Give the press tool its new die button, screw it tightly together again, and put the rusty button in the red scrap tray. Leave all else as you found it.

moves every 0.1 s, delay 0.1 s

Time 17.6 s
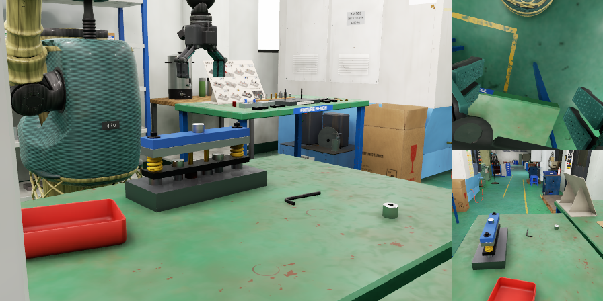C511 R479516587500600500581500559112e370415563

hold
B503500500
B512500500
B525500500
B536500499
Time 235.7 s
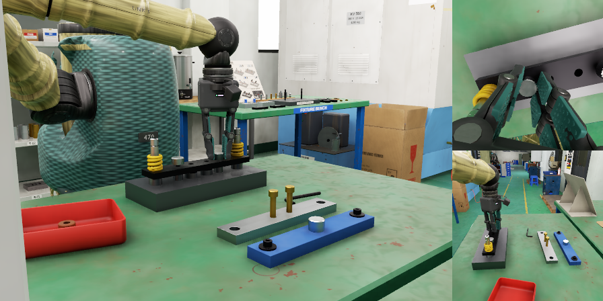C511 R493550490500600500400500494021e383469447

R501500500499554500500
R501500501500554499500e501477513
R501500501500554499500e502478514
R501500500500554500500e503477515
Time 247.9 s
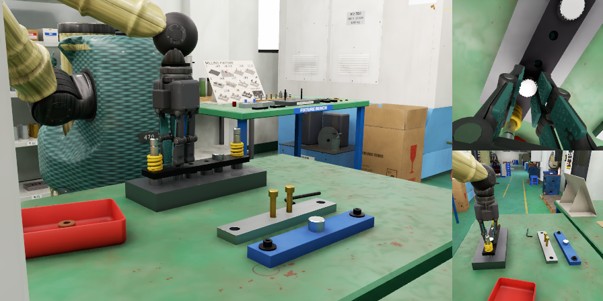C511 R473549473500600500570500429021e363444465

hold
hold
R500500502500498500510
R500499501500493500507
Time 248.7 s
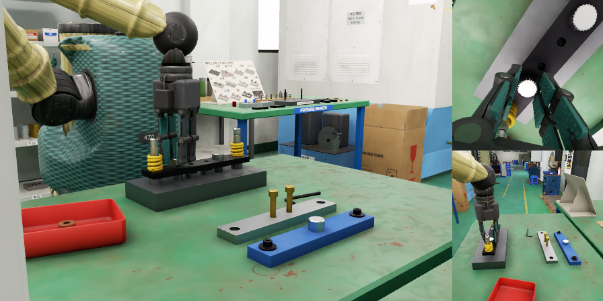C511 R473549474500600500591500458028e362447462

R500499501500445501500e495524484
R501500501500445501500
R501500500501445500500e496522486
R500500500500446500500e496522486
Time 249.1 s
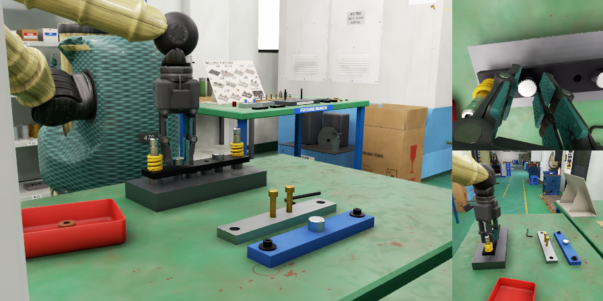C511 R473549474499600500592501538028e360457456

R500501500500446500500
R501501501500445500500e498519490
R501499501500446500500
R500500500500448500500e498518491
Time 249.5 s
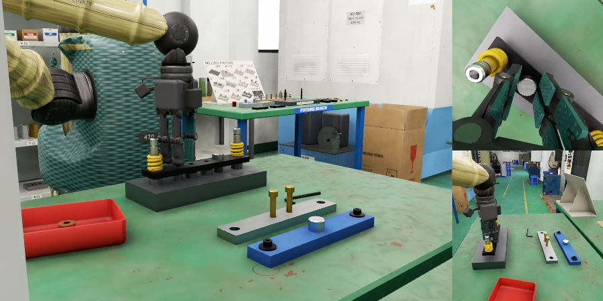C511 R474549474500600500536500593029e358466450

R500500500500448501500
R500500500500448501500e500517492
R500500501500448500500
R500500500501448500500e499517493
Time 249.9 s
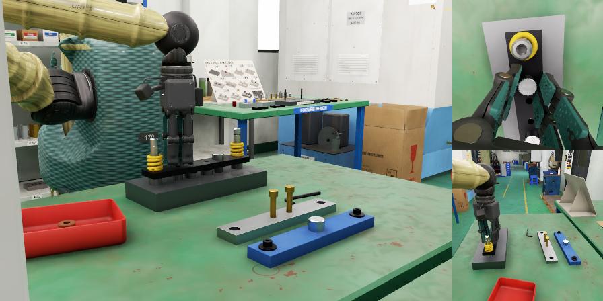C511 R473549473500600500460500592028e358473447

R500499500500448500500
R501500501500448500500e500515493
R500500501500448500500
R500501500500448500500e502514495
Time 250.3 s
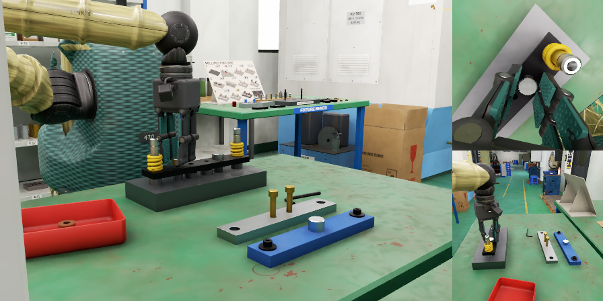C511 R473549474500600500407500537028e357479444

R500500500500448500500
R500500500500448500500e501515495
R501500500500448500500
R501501500500448501500e502513495
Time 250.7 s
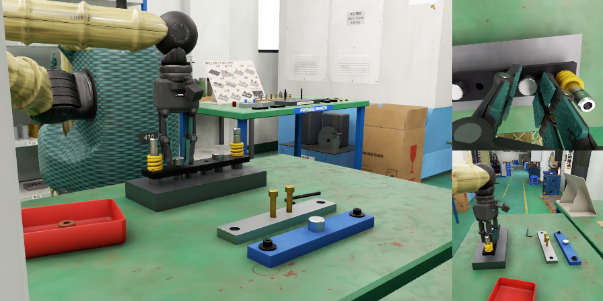C511 R473549473500600500408500461028e357485442

R500500501500448501500
R500500501500448500500e501512496
R500500500501455500500
R501501500501474500500
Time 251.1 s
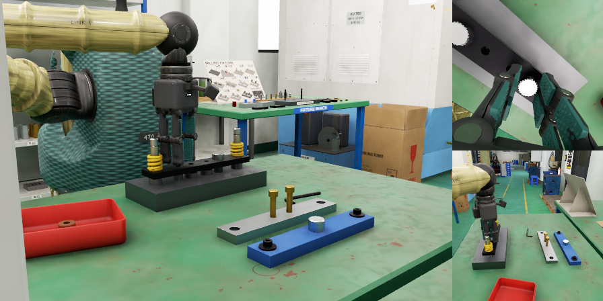C511 R473549473500600500461500408028e358490440

R501501501500498500471
R500500501499525500500e500497501
R500499501500544500500
R500499501500552500500e499489504
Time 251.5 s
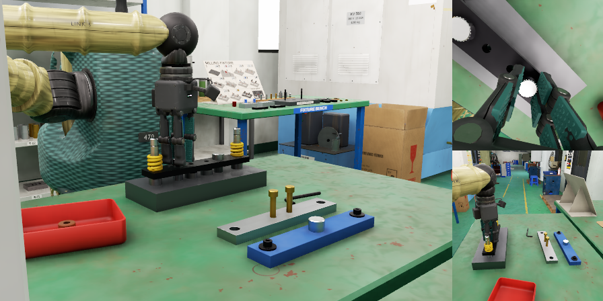C511 R473549473500600500451500413022e358491440

R500499501500553500500
R500499501500553500500e499488504
R500499501500552500500
R500499501500552500500e500487505
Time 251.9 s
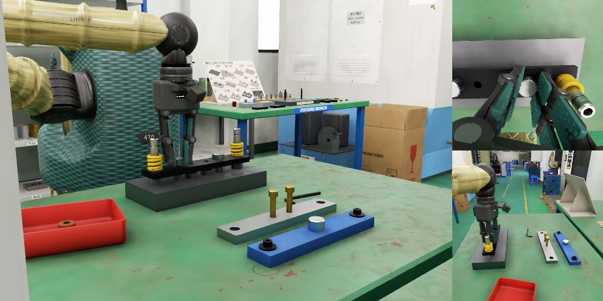C511 R473549473500600500404500473021e357486442

R501499501499552500500e499489504
R501499501500552500500
R501499501500553500500e500487505
R501499501499553500500
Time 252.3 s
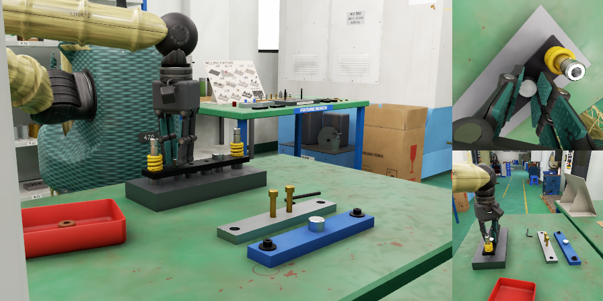C511 R473549473500600500412500548021e357480444

R501499501500552500500e501486506
R501499501500552500500
R501499501499552500500e501485507
R501500501499552500500
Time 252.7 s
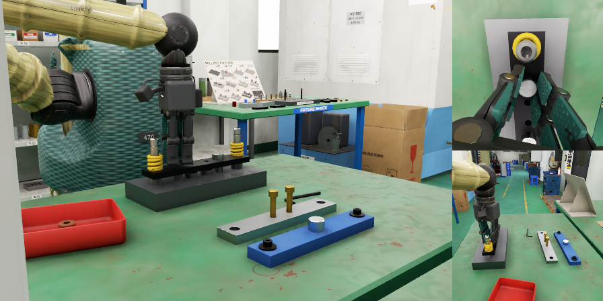C511 R473549473500600500472500596021e358474446

R501500501500552500500e501485507
R501500501500553500500
R501500501499553500500e502483508
R501500501499553500500
